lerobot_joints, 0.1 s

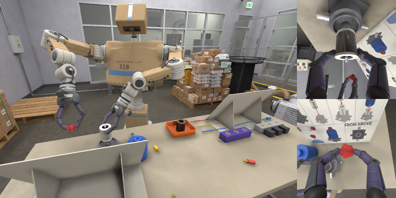R joints 109 27 -124 88 -41 -3 -129, 565 -198 222, 48 21 -85, 24 -97 -10, 29, tips 0 -23 145, 0 23 145. L joints 79 1 -102 81 -37 -26 17, 459 -98 140, 41 -51 -76, 78 63 0, 51, tips 0 34 146, 0 -34 146. Torso joints 622. Base. Camera 1030 152 540, -93 -5 -37, -5 100 0
{"right_j1.pos": 108.9, "right_j2.pos": 27.1, "right_j3.pos": -123.7, "right_j4.pos": 88.4, "right_j5.pos": -40.8, "right_j6.pos": -2.8, "right_j7.pos": -128.9, "right_grip.pos": 23, "right_thumb_x.pos": 0.0, "right_thumb_y.pos": -23.0, "right_thumb_z.pos": 145.2, "right_index_x.pos": 0.0, "right_index_y.pos": 22.7, "right_index_z.pos": 145.1, "left_j1.pos": 79.2, "left_j2.pos": 0.6, "left_j3.pos": -101.8, "left_j4.pos": 81.0, "left_j5.pos": -37.1, "left_j6.pos": -26.0, "left_j7.pos": 17.0, "left_grip.pos": 41, "left_thumb_x.pos": 0.0, "left_thumb_y.pos": 33.6, "left_thumb_z.pos": 145.8, "left_index_x.pos": 0.0, "left_index_y.pos": -34.2, "left_index_z.pos": 146.4, "t1.pos": 621.8, "forward.pos": 0.0, "left.pos": 0.0, "turn_left.pos": 0.0}

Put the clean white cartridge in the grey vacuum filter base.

{"right_j1.pos": 108.9, "right_j2.pos": 27.1, "right_j3.pos": -123.7, "right_j4.pos": 88.4, "right_j5.pos": -40.8, "right_j6.pos": -2.8, "right_j7.pos": -128.9, "right_grip.pos": 11, "right_thumb_x.pos": 0.0, "right_thumb_y.pos": 12.9, "right_thumb_z.pos": 126.3, "right_index_x.pos": 0.0, "right_index_y.pos": -28.7, "right_index_z.pos": 108.4, "left_j1.pos": 76.4, "left_j2.pos": 0.3, "left_j3.pos": -103.7, "left_j4.pos": 78.8, "left_j5.pos": -33.1, "left_j6.pos": -26.4, "left_j7.pos": 14.0, "left_grip.pos": 29, "left_thumb_x.pos": 0.0, "left_thumb_y.pos": 12.1, "left_thumb_z.pos": 139.9, "left_index_x.pos": 0.0, "left_index_y.pos": -3.3, "left_index_z.pos": 137.4, "t1.pos": 622.0, "forward.pos": 0.0, "left.pos": 0.0, "turn_left.pos": 0.0}
